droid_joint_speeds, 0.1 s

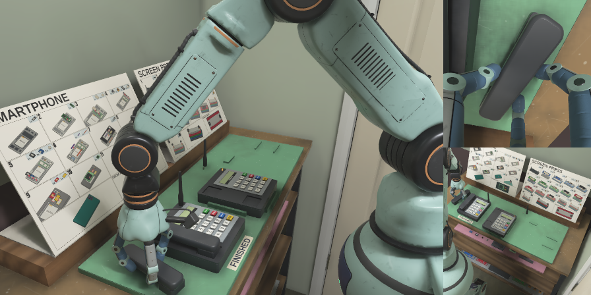R joints -24 33 102 -5 38 -45, 442 210 41, 0 0 -100, 29 96 0, 46, tips 0 -31 148, 26 17 148, -25 17 147. Torso joints 282. Base. Camera 150 642 526, 29 -86 -41, -95 -32 2

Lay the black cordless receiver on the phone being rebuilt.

[0.00, 0.00, 0.00, 0.00, 0.00, 0.00, 0.79, 0.000, 0.024, -0.018, -0.020, -0.028, -0.018, 0.007, -0.028, -0.007, 0.000, 0.000, 0.000, 0.00]
